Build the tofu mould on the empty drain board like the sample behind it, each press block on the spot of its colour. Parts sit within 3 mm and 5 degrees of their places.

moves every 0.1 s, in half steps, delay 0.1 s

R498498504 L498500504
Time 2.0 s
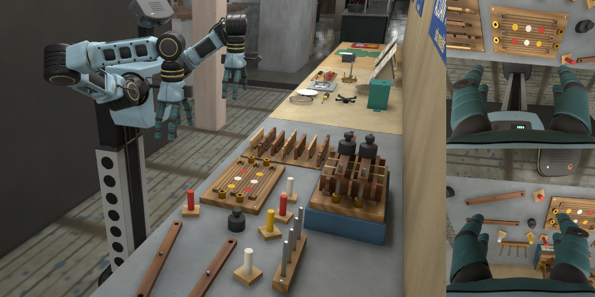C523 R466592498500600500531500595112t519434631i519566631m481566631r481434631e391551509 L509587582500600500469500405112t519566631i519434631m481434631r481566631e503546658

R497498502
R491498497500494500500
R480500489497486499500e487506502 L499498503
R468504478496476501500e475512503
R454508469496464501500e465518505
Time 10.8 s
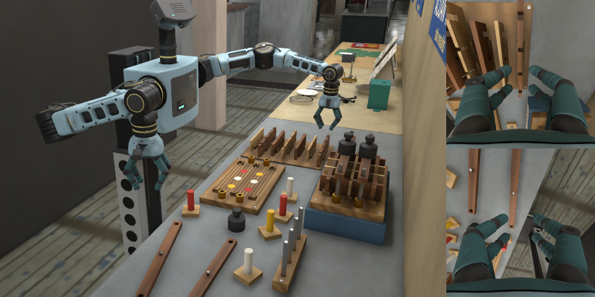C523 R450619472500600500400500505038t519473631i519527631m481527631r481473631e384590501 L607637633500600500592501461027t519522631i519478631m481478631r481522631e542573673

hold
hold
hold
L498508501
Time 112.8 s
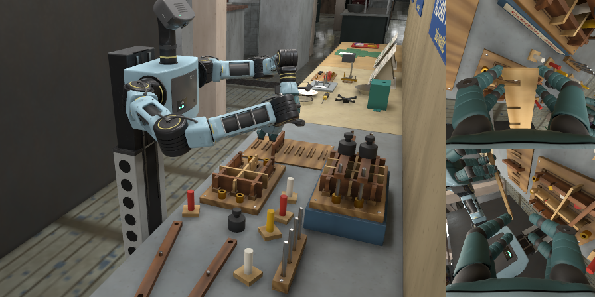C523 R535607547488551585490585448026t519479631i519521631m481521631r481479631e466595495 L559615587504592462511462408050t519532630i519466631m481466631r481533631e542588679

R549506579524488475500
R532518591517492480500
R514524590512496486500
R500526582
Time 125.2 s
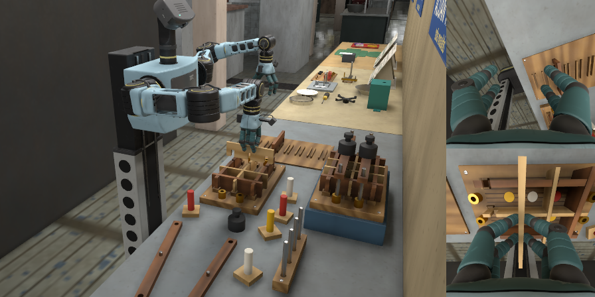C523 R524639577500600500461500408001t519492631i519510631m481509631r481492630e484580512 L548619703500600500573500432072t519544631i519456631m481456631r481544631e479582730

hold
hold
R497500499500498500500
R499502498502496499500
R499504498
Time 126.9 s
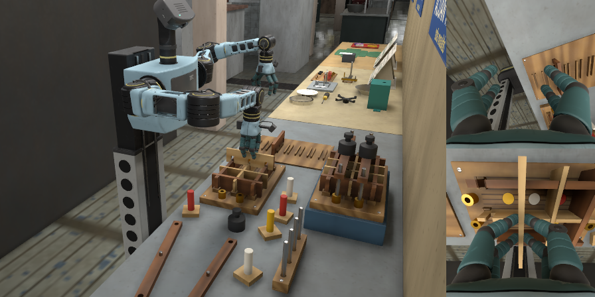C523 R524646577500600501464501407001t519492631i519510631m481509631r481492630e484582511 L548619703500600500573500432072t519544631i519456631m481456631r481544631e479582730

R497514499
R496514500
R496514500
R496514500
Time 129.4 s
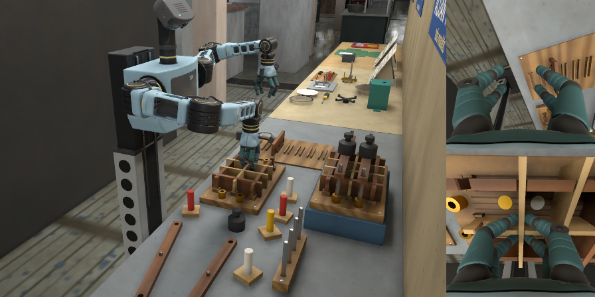C523 R523655577500600501464501407007t519490631i519513631m481512632r481489631e484587512 L550621696500600501576501435045t519530631i519468631m481469631r481531631e483582730

R485382476500508500500t500492500i500507500m500507500r500492500 L528554375499474498500t500489497i500518495m500518495r500482495
R477370460500512500500i500502500 L528556371499474498500t500497500i500506499m500505499r500495499
R464372439500518500500r500499500 L528560371497474499500t500490498i500516496m500515496r500485496
R453380420501524502500 L527564374497476499500t500503502i500495502m500495502r500505502
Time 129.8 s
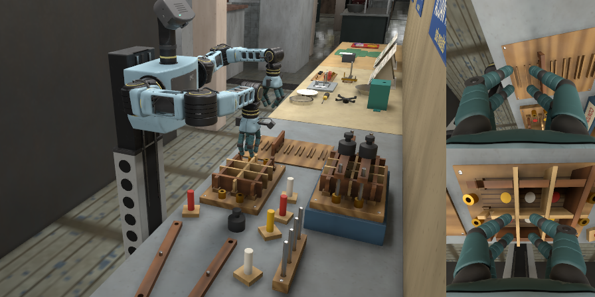C523 R522639574501600501460501408026t519479631i519522631m481521631r481479631e481580508 L554630678500600501584501446020t518519629i519483629m481483629r481517629e497583727

R442396403501530502500e414456434 L526570382497476499500i500494502
R433414392499536503500 L522574397499480498500
R427432383499538503500 L516576424499484498500
R422446377499540503500 L509570450499490498500
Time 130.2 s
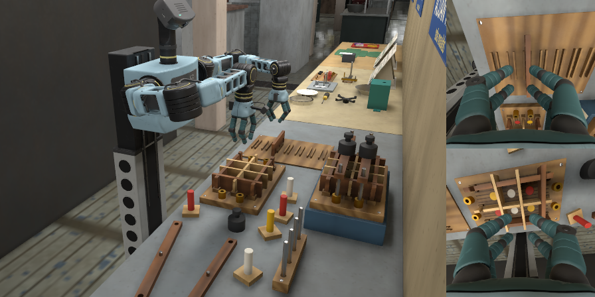C523 R516623563501600501449502414026t519479631i519521631m481521631r481479631e469573498 L559639661500600500590501456024t518521631i519481631m481481630r481519630e513588719

R419458374499542503500 L503558475
R413468372499544503500 L500540489
R411480372499544503500 L498524496
R409488371499544503500
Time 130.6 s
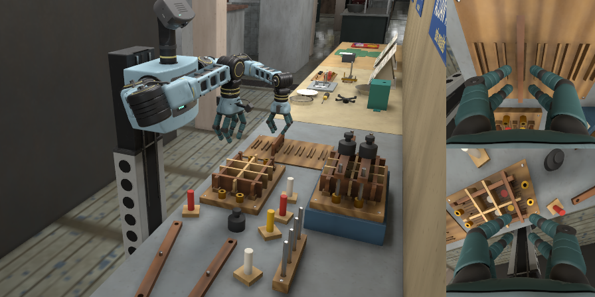C523 R503614541501600501430502429026t519479631i519521631m481521631r481479631e448573488 L561651653500600500592500461027t518522631i519478631m481479631r481522631e517591716

R409494371499544503500
R407496372499544503500
R406498375497544503500
R404500376497544503500
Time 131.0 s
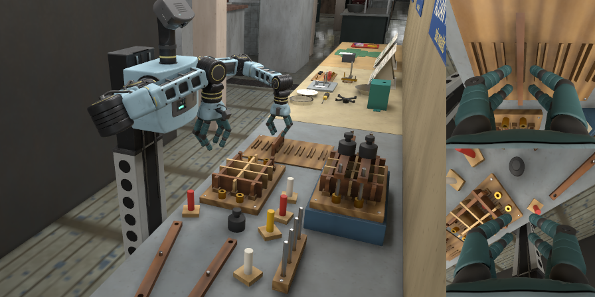C523 R489612521501600502415502448026t519479631i519521631m481521631r481479631e424579485 L561652652500600500592500461027t518522631i519478631m481479631r481522631e517592716

R402500376496544502500
R400502377498544501500
R399502380499544503500e402540541 Le501500497
R399502380499544503500e414532543
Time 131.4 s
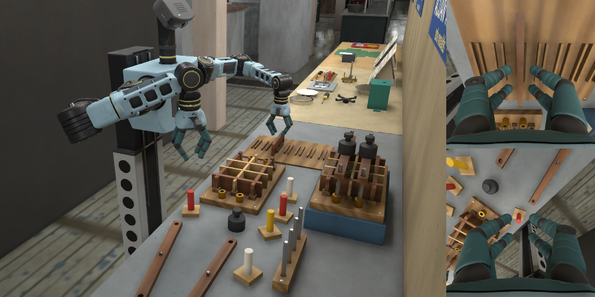C523 R474612501501600501405501469026t519479631i519521631m481521631r481479631e403585489 L561652652500600500592500461027t518522631i519478631m481479631r481522631e517592716

R402504385499544503500e423518543
R405508393499540503500e430500545
R415518408497534503500e438484543 Le502498499
R432526427496528502500e450476541
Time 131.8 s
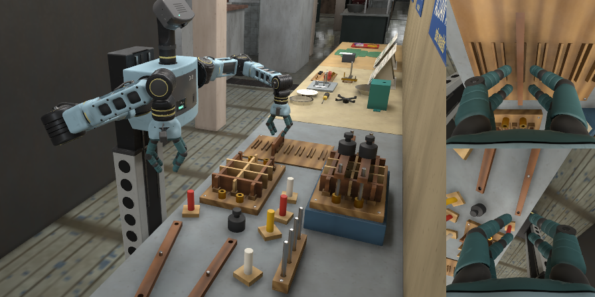C523 R459613483501600502400501492026t519479631i519521631m481521631r481479631e390589496 L561652652500600500592500461027t518522631i519478631m481479631r481522631e518592715

R454532452496520502500e463474531 Le504494498
R473528472e476478521
R486520488
hold
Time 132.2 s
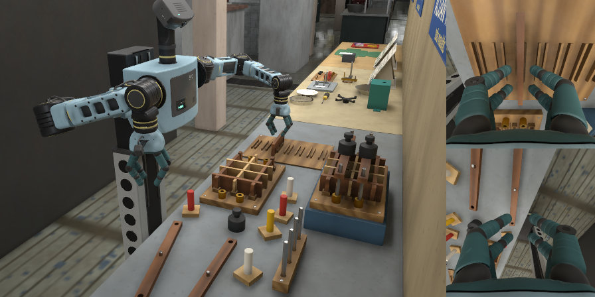C523 R451617473500600501400500504026t519479631i519521631m481521631r481479631e384585501 L561652652500600500592500461027t518522631i519478631m481479631r481522631e518591715

hold
hold
hold
hold
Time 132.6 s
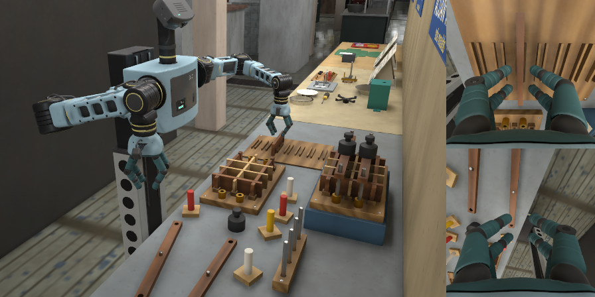C523 R450619473500600500400500505026t519479631i519521631m481521631r481479631e383585502 L561652652500600500592500461027t518522631i519478631m481479631r481522631e518591715

hold
hold
R501500502 L499500503
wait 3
L500508504
L500518506
L500534506500498500500
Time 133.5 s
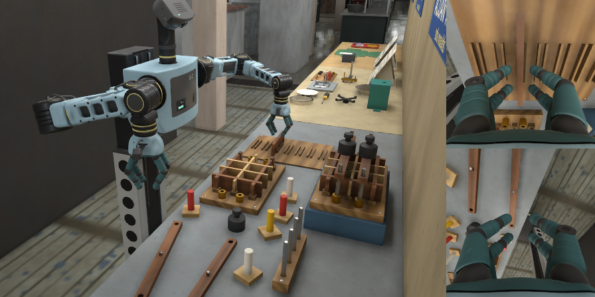C523 R451619473500600500400500505026t519479631i519521631m481521631r481479631e383585502 L561653653500600500592500461027t518522631i519478631m481479631r481522631e518591715

L500542504
L499540503
L498532501
hold
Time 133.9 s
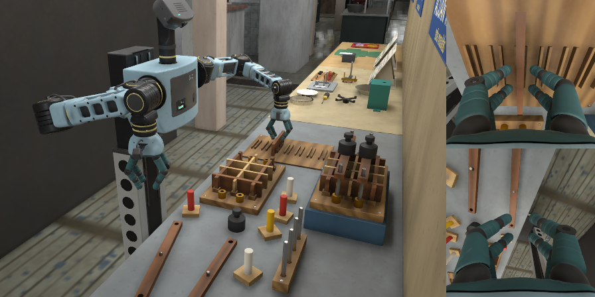C523 R451619473500600500400500505026t519479631i519521631m481521631r481479631e383585502 L561658653500600500593500462027t518522631i519478631m481479631r481522631e518592715

hold
hold
hold
hold
Lt500494500i500505500m500504500r500496500
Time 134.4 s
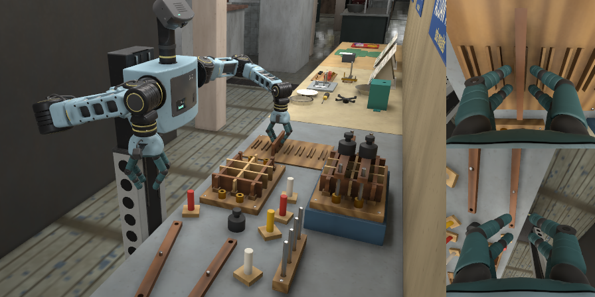C523 R451619473500600500400500505026t519479631i519521631m481521631r481479631e383585502 L561661653500600500593500462027t518522631i519478631m481479631r481522631e518592715

hold
Lt500494500i500505500m500504500r500496500
Lt500494500i500505500m500504500r500496500
Lt500494500i500505500m500504500r500496500
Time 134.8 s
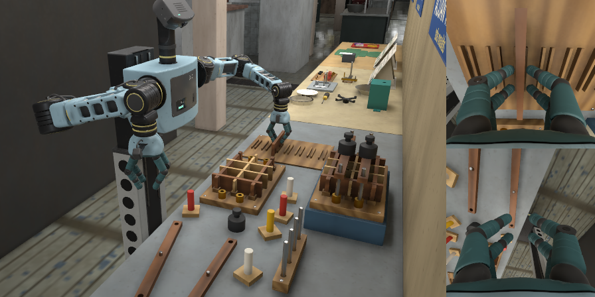C523 R451619473500600500400500505026t519479631i519521631m481521631r481479631e383585502 L561661653500600500593500462016t518516631i519483631m481482631r481518631e518592715

Lt500494500i500505500m500504500r500496500
Lt500494499i500505500m500504500r500496500
Lt500499499i500500499m500504500r500496500
Lt500500499i500500499m500499500r500496500
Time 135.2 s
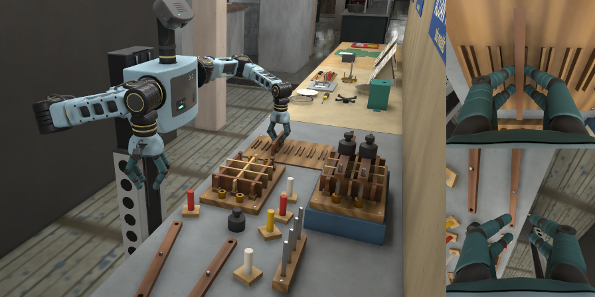C523 R451619473500600500400500505026t519479631i519521631m481521631r481479631e383585502 L561661653500600500593500462008t518511632i519486632m481486631r481513631e518592715

Lm500499500r500496500
Lt500494498i500508497m500508497r500494498
Lt500485493i500523490m500523489r500482490
Lt500477487i500534480m500535479r500471481
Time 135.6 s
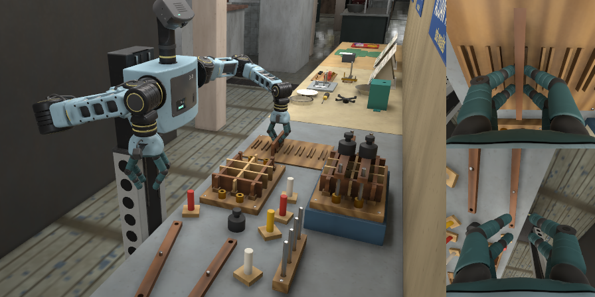C523 R451619473500600500400500505026t519479631i519521631m481521631r481479631e383585502 L561661653500600500593500462009t518511631i519486631m481485631r481511631e518592715

Lt500476486i500536477m500536477r500468478
L499492503m500535477
L499480503
L497454499498502501500
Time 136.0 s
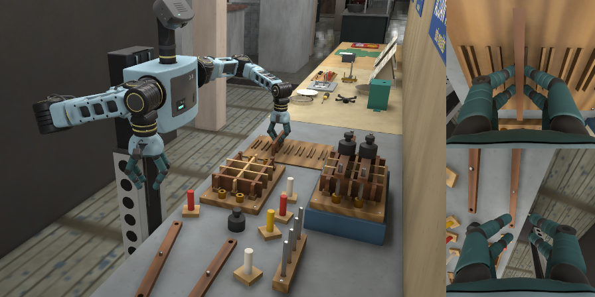C523 R451619473500600500400500505026t519479631i519521631m481521631r481479631e383585502 L561660653500600500593500462005t518509630i519488631m481488630r481510630e518592715

L495422493498506501500
L490398482500514500500
L482390468500524500500
L473398453500536500500
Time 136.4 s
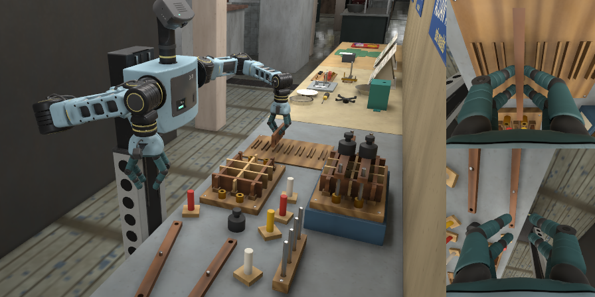C523 R451619473500600500400500505026t519479631i519521631m481521631r481479631e383585502 L561651652500600500591500459005t518509630i519488631m481488630r481510630e518591716

L467414442500544500500
L464434435500550500500
L463450433501552502500
L462464431501552502500
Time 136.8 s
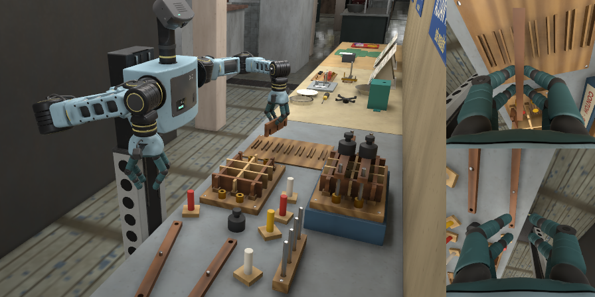C523 R451619473500600500400500505026t519479631i519521631m481521631r481479631e383585502 L556635643500600500578500438005t518509630i519488631m481488630r481510630e522589712

L462474431500552500500
L462482429500552500500
L462488431500554500500
L462492431500554500500
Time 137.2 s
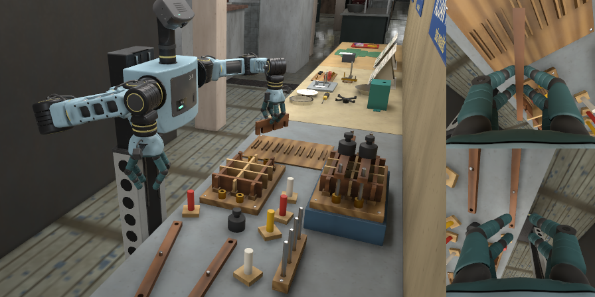C523 R451619473500600500400500505026t519479631i519521631m481521631r481479631e383585502 L550631631500600501558500418005t518509630i519488631m481488630r481510630e529590705

L462494431500552500500
L462496431500552500500
L462498431498552501500
L462500431498552501500
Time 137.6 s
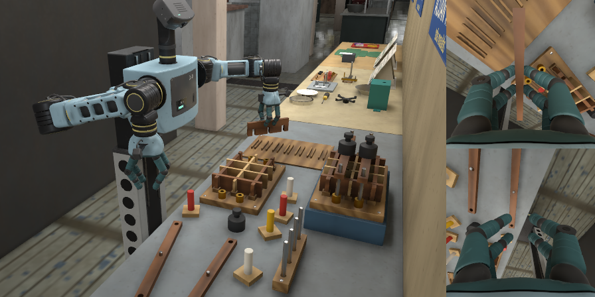C523 R451619473500600500400500505026t519479631i519521631m481521631r481479631e383585502 L545630621501600501535501406005t518509630i519488631m481488630r481510630e535591695

L462500431500554500500
L462500431500554500500
L462498431500554500500e524496429
L462498431500552500500
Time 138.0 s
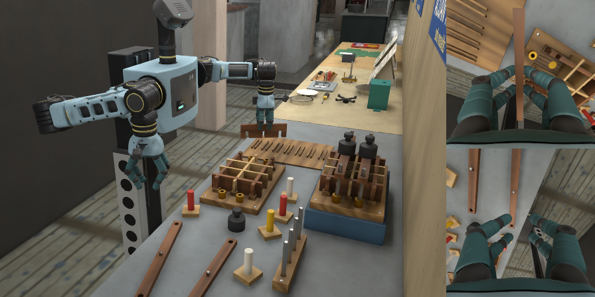C523 R450619473500600500400500505026t519479631i519521631m481521631r481479631e383585502 L539631610501600501506501400005t518509630i519488631m481488630r481510630e540592684

L463500433500550500500
L464506439500548500500
L469514446498542501500
L475528456498534501500
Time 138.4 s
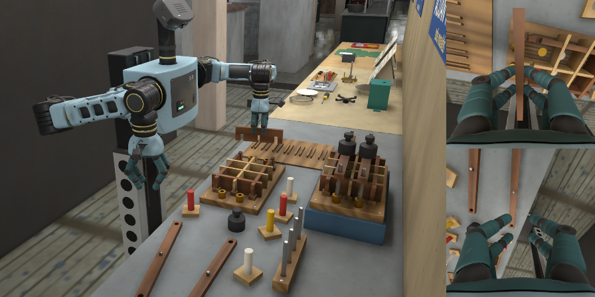C523 R450619472500600500400500505026t519479631i519521631m481521631r481479631e383585502 L533631598501600502475502403005t518509630i519488631m481488630r481510630e543591672

L480544469498526501500
L488548481498516501500
L492544492
L497530499500504500500
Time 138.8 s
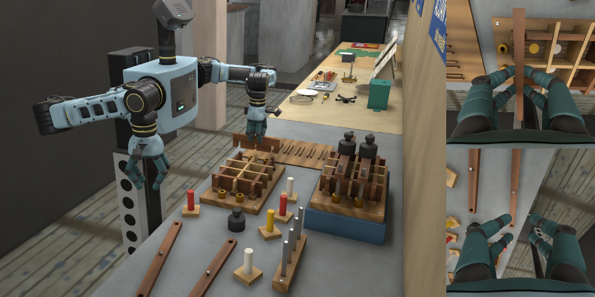C523 R450619473500600500400500505026t519479631i519521631m481521631r481479631e383585502 L530638593500600501462502407005t518509630i519488631m481488630r481510630e543594666

L496518502
hold
L499502503
hold
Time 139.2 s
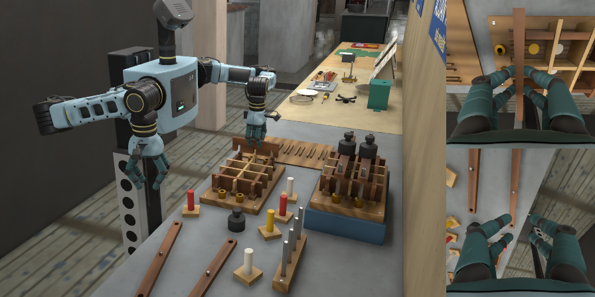C523 R450619473500600500400500505026t519479631i519521631m481521631r481479631e383585502 L530641592500600502461502408005t518509630i519488631m481488630r481510630e543595666

hold
hold
hold
Lt500478488r500468478
L500498504
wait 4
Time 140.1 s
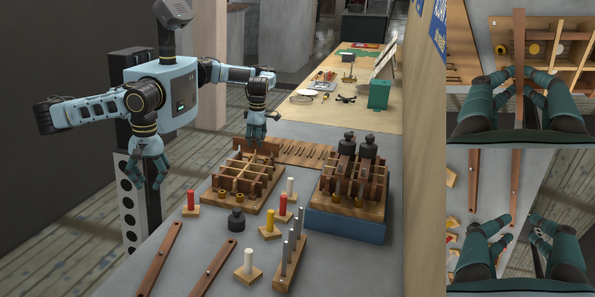C523 R450619473500600500400500505026t519479631i519521631m481521631r481479631e383585502 L530641593500600502461502408005t518509630i519488631m481488630r481510630e543595666

L498500501
L497502497499500498500
L497506497
L497508499
L498512501
L499512503
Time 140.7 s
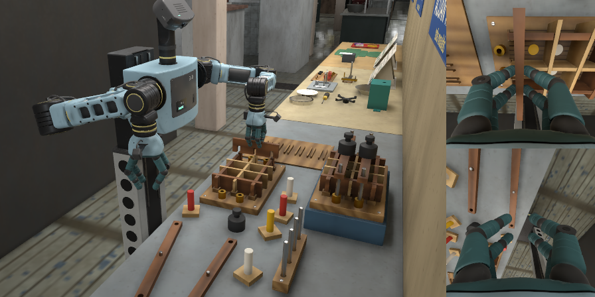C523 R450619473500600500400500505026t519479631i519521631m481521631r481479631e383585502 L530642592501600501461502408005t518509630i519488631m481488630r481510630e543596666

L499514503
L499514503
L499514503
L499514503
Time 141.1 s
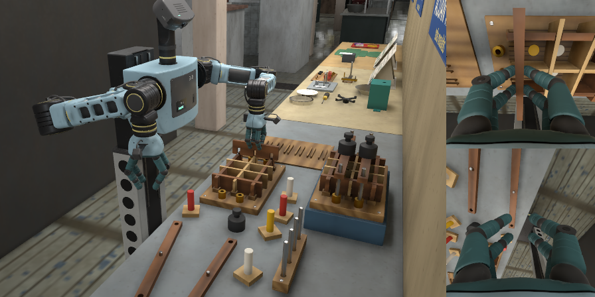C523 R450619473500600500400500505026t519479631i519521631m481521631r481479631e383585502 L530644592501600501461502408005t518509630i519488631m481488630r481510630e543597666

L499514503
L499514503
L499514503
L499514503
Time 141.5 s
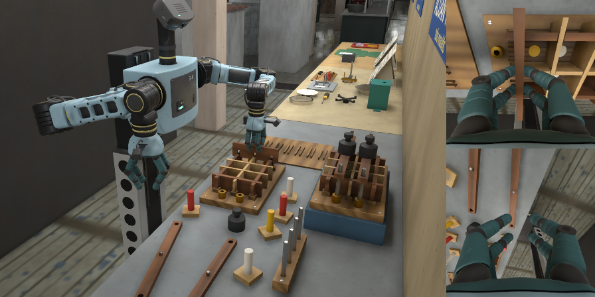C523 R450619473500600500400500505026t519479631i519521631m481521631r481479631e383585502 L530646592501600501461502408005t518509630i519488631m481488630r481510630e543598666

L499514503
L499514503
L499514503
L499514503
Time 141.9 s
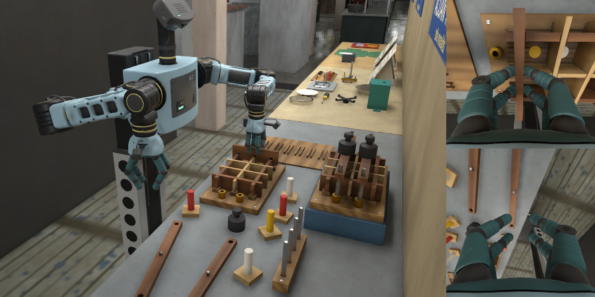C523 R450619473500600500400500505026t519479631i519521631m481521631r481479631e383585502 L530648592501600501461502408005t518509630i519488631m481488630r481510630e543599666

L499514503
L497514503
L497514503
L499514503
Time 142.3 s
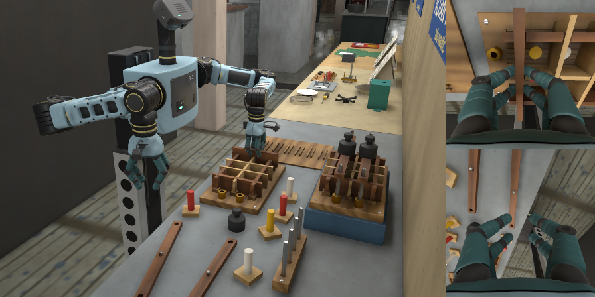C523 R450619473500600500400500505026t519479631i519521631m481521631r481479631e383585502 L530651592501600501461502408005t518509630i519488631m481488630r481510630e543600666

L499514503
L499514503
L498514501
L499514503
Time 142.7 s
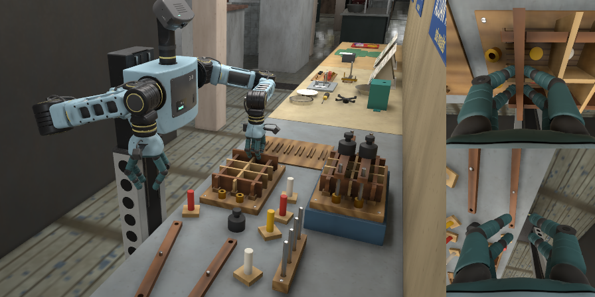C523 R450619473500600500400500505026t519479631i519521631m481521631r481479631e383585502 L530654592501600501461502408005t518509630i519488631m481488630r481510630e542601667

L499514503i500534478r500467477
L499514503
L499512503
hold
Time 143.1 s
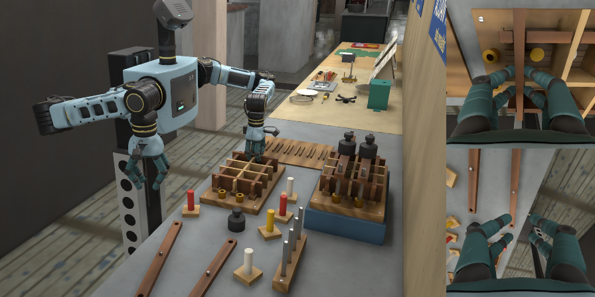C523 R450619473500600500400500505026t519479631i519521631m481521631r481479631e383585502 L530656592501600502461502408005t518509630i519488631m481488630r481510630e542602667

hold
hold
hold
R504500505500496500500t500494500i500506500m500506500r500494500e500490500 Lt500489495i500519491m500519490r500482490
R511502506500490500500e507486495 L499498503t500501500i500501500m500499500r500500501
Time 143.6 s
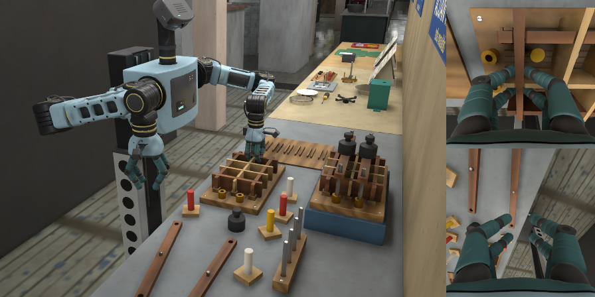C523 R450619473500600500400500505026t519479631i519521631m481521631r481479631e383585502 L530657592501600501461502408005t518509630i519488631m481488630r481510630e542602667

R528504510500480500500e516484487 L499488503t500502500i500498500m500498500r500502500
R542506513500470500500e526488478 L499470503t500504500i500496500m500496500r500504500
R555510516500460500500e536492472 L500438504t500510500i500491500m500491500r500509500
R564514518499454498500e544500466 L502408510499498498500t500511500i500490500m500491500r500510500
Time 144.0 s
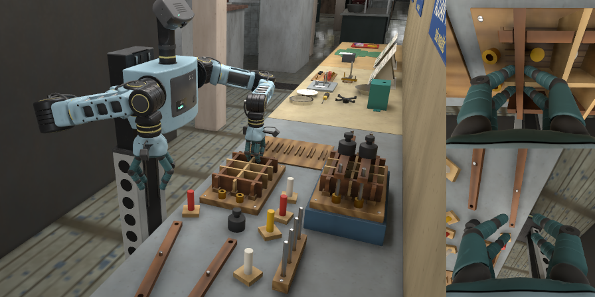C523 R454620473500600500400500496037t519473631i519527631m481527631r481473631e385583500 L530656592501600501461502408011t518512631i519485631m481485631r481513631e542601667

R569514519499450498500 L504384524500494500500t500507500i500495500m500495500r500507500
R569514521499450498500 L508370540500488500500
R569514521499450498500 L513370562500482500500e499424550
R569514521499450498500e537504476 L517376582500476500500e491424571
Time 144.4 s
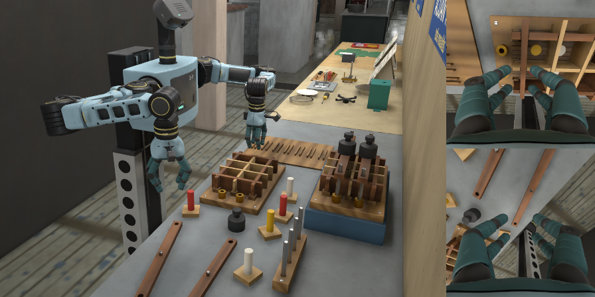C523 R465622476500600500404500471038t519473631i519527631m481527631r481473631e392583495 L530639594502600501464501407028t518522631i519478631m481478631r481521631e543595669

R571514520499450498500e562508467 L521392602500468500500e479424595
R571514520500448500500 L524408618501464502500e465438612
R571512520500448500500 L525426631501458502500e452456622
R571514520500448500500 L526442639501456502500
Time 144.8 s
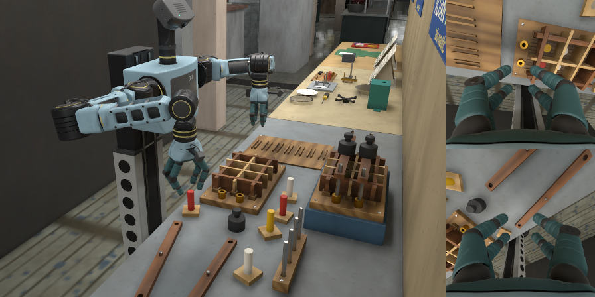C523 R476625479500600500416500446038t519473631i519527631m481527631r481473631e402584490 L534621608502600500478501402028t518522631i519478631m481478631r481521631e541583682

R569514521499450498500 L526458645501454502500
R569514521499450498500 L526470650501452502500
R569514521499450498500 L525482652501452502500
R571514520499450498500 L523490653502452499500
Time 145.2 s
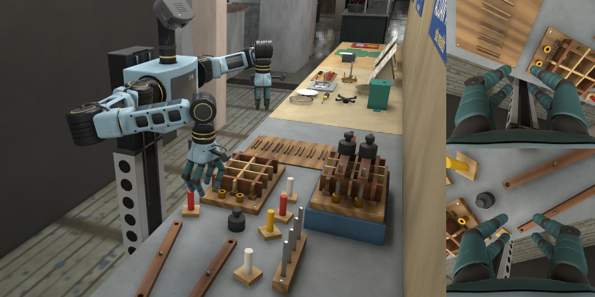C523 R487627481500600501435500424038t519473631i519527631m481527631r481473631e412586486 L538614630501600500502500400028t518522631i519478631m481478631r481521631e530581703

R571514520499450498500 L522496656503452501500
R571514518499450498500 L520498655503452501500
R569514519499448498500e571504494 L518500655503452501500
R569516519499448498500 L516500656502450499500
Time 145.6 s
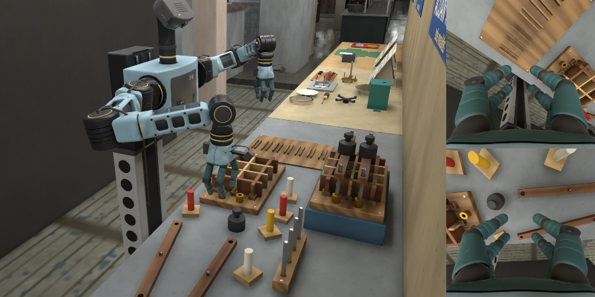C523 R499629484500600501458500409038t519473631i519527631m481527631r481473631e423588484 L542612654501600500528500404028t518522631i519478631m481478631r481521631e512583719

R571514518499448498500 L516500656500450500500
R571514518499450498500 L513502655500452500500
R571514518499450498500 L514506651501454502500
R571516518499450498500 L510512643503456501500e411482516
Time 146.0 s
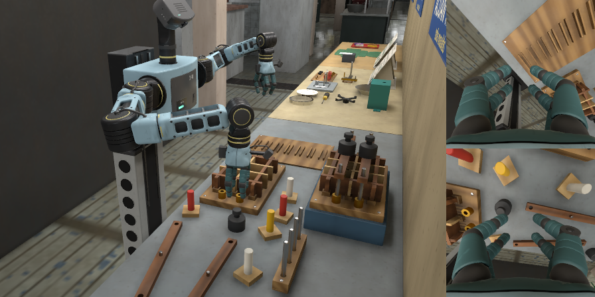C523 R510632487500600501485501401038t519473631i519527631m481527631r481473631e435589484 L545612678501600499552499415028t518522631i519478631m481478631r481521631e494585728

R568518517499450498500 L508520622503462501500e424470510
R565522516499452498500 L505526600504468498500e434458504
R558528515499456498500 L500528567504478498500
R551538513499462498500 L499526539
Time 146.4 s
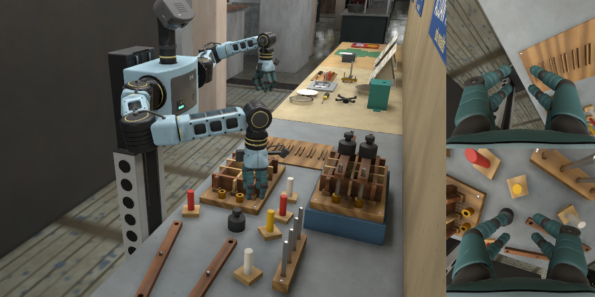C523 R522635490500600501512501401038t519473631i519527631m481527631r481473631e446590486 L547615697500600499569500428028t518522631i519478631m481478631r481521631e481582730

R537550510499472498500 L499516518
R522558506500482500500
R512554502
R503542501 L496500502
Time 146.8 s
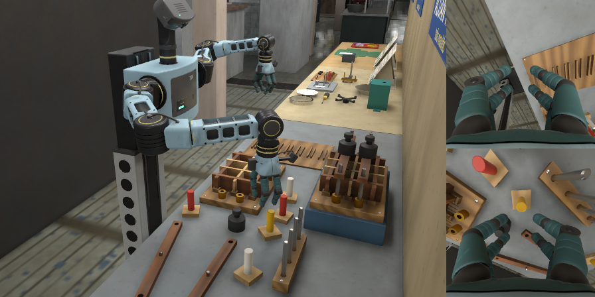C523 R529642491500600500530500404038t519473631i519527631m481527631r481473631e452592488 L547618702500600500573500431028t518522631i519478631m481478631r481521631e477579730

R500524500499498498500
hold
hold
hold
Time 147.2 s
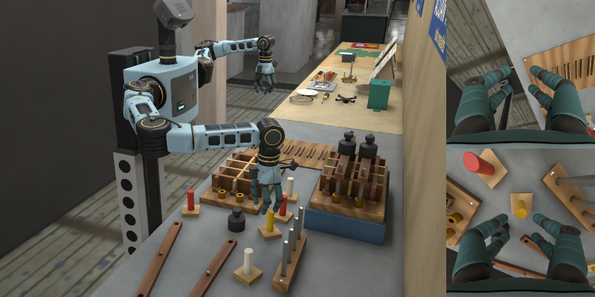C523 R529647491500600500531500405038t519473631i519527631m481527631r481473631e453594489 L547618703500600501573500431028t518522631i519478631m481478631r481521631e477579730

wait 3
L497500497
R496500500
hold
hold
